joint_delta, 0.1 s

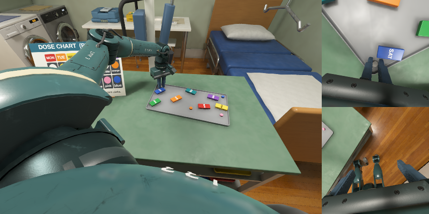R joints 134 45 -104 109 -56 97 -118, 375 -180 345, 0 0 -100, 0 -100 0, 110. L joints 87 53 -113 54 -75 69 -107, 528 493 18, -1 -1 -100, -96 27 0, 15. Torso joints 371. Base. Head 45 47. Camera 86 56 499, 48 48 -73, 71 -71 0

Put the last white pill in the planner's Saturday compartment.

R500501500501500500500500 L523513500524490515512497 B500500500
